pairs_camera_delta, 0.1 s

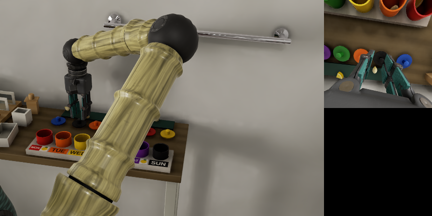R -298 13 1275, -5 87 48, -95 -19 24, 31. Camera 714, 5 -87 -49

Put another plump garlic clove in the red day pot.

position x=+8 y=-8 z=+36 rotation rx=+1.1 ry=-6.9 rz=-4.0
